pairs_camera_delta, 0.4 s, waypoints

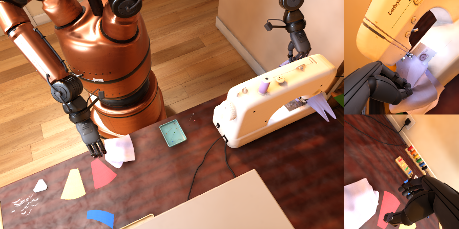R -240 100 876, 7 54 84, 41 75 -52, 52, tips 13 7 105, 18 71 105, 3 71 105, -10 72 102. L 447 -198 968, 8 54 84, -46 -73 51, 0, tips 13 -29 104, 17 -39 104, 4 -36 105, -11 -38 102. Camera 1635, -7 -53 -85

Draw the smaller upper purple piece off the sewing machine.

R: position x=+0 y=+0 z=+0 grip=-1 thumb thumb_x=+0 thumb_y=+0 thumb_z=+0 index index_x=+0 index_y=+0 index_z=+0 ring ring_x=+0 ring_y=-1 ring_z=+0 | L: position x=-39 y=-41 z=-15 rotation rx=+0.1 ry=+0.7 rz=+1.0 thumb thumb_x=+1 thumb_y=-9 thumb_z=-3 index index_x=+0 index_y=+7 index_z=-3 middle middle_x=+0 middle_y=+2 middle_z=-1 ring ring_x=+0 ring_y=+0 ring_z=+0
